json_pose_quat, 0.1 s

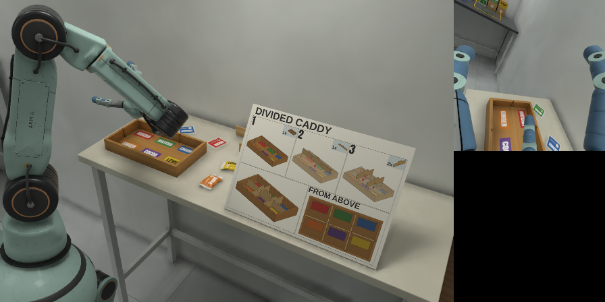R 321 44 1100, 29 95 -7, 96 -29 1, 142, tips 0 -82 147, 71 41 147, -71 41 147. Base. Camera -460 -830 1647, 70 46 -55, 55 -83 1
{"arm": {"position": [0.321, 0.044, 1.100], "rotation": [0.400, -0.586, -0.439, -0.552], "gripper": 0.142, "thumb": [0.000, -0.082, 0.147], "index": [0.071, 0.041, 0.147], "middle": [-0.071, 0.041, 0.147]}, "base": [0.000, 0.000, 0.000]}

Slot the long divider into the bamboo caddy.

{"arm": {"position": [0.325, 0.042, 1.099], "rotation": [0.402, -0.586, -0.437, -0.551]}, "base": [0.028, -0.019, -0.034]}
